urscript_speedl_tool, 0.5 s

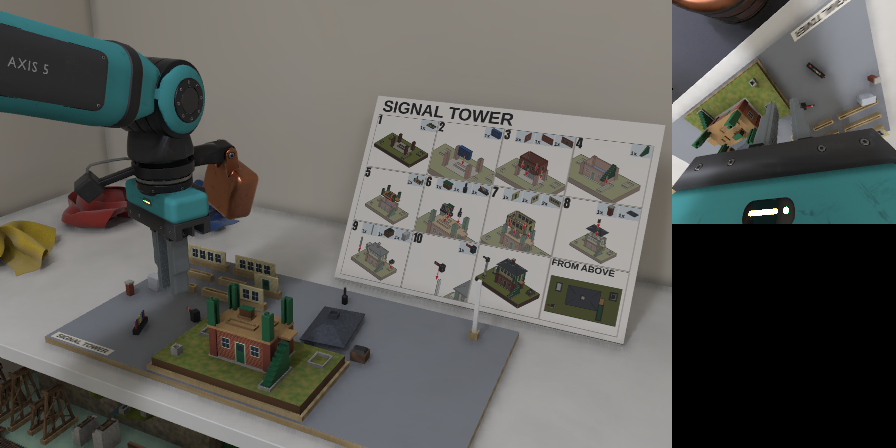R -193 355 715, 1 100 0, -69 1 72, 18. Camera 450, 1 36 93, 100 -2 0

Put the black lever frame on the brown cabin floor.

speedl(in_tool([0.028, 0.090, 0.067, 0.00, -0.01, -1.16]), a=5)
rq_move(214)
